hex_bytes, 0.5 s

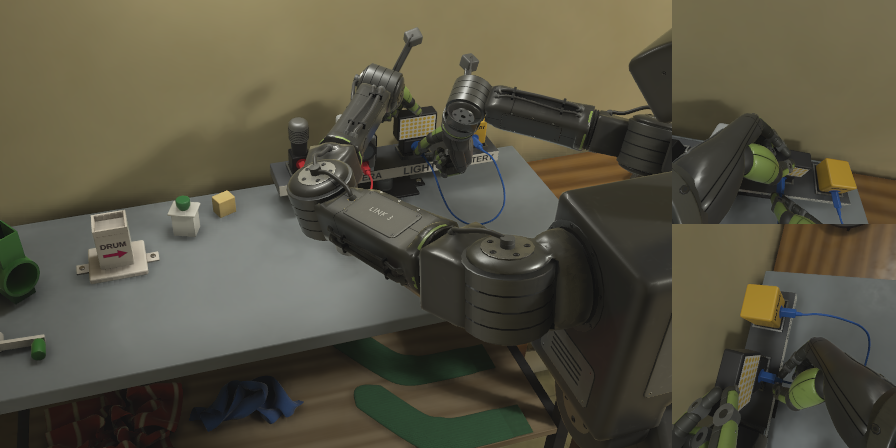R 166 822 1278, -66 62 42, 73 65 20, 3, tips 15 34 124, 16 60 125, 6 43 75, -10 40 66, -21 39 60. L 140 746 1320, 64 67 38, 59 -11 -80, 0, tips 15 -36 124, 16 -54 124, 6 -43 75, -10 -40 66, -21 -39 60. Base. Camera 926, 0 61 79, 100 0 0

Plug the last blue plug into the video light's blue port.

8137FF80B7FB7F8807FFF80384C80180A7ED8078008008008008008008008008007FE80A803800800800E4D8008008007FE7CD801800800800800800800800800800800800800
